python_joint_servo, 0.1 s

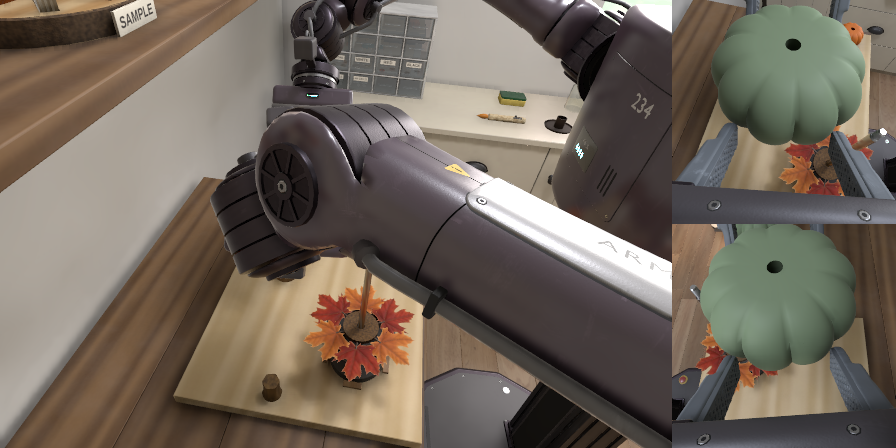R joints 114 36 -108 96 -39 37 -103, 519 19 319, -4 69 -72, 100 6 0, 74. L joints 120 61 -113 103 -50 42 -116, 511 147 322, 5 -70 -71, -100 -8 0, 74. Torso joints 767. Camera 445 497 649, 5 -75 -66, -99 -11 5
right.servo_j([1.985, 0.634, -1.891, 1.680, -0.672, 0.653, -1.797])
right.gripper.move(0.074)
left.servo_j([2.093, 1.061, -1.969, 1.799, -0.870, 0.731, -2.024])
left.gripper.move(0.074)
torso.move(0.767)

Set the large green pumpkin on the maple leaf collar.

right.servo_j([2.009, 0.655, -1.829, 1.789, -0.678, 0.634, -1.728])
right.gripper.move(0.073)
left.servo_j([2.156, 1.188, -1.923, 1.956, -0.931, 0.711, -1.957])
left.gripper.move(0.073)
